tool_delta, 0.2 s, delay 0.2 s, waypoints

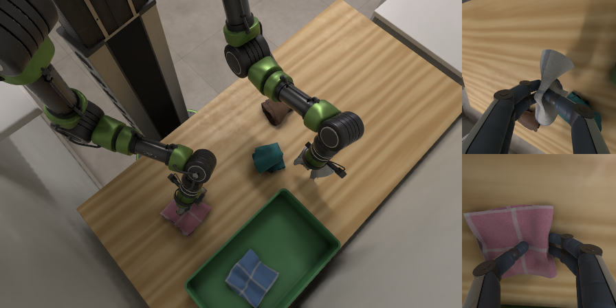R -124 953 162, -1 100 -2, 63 2 77, 30, tips 0 -25 145, 12 22 147, -12 22 147. L 275 809 278, 33 90 28, -68 43 -59, 0, tips 0 11 144, 12 -3 146, -12 -3 147. Base. Camera 1750, 1 94 33, 100 -1 0

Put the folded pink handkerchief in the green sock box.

R501495503499500499487t500506500i500492500m500492500 L500500500t500477488i500518490m500520489 B500500500
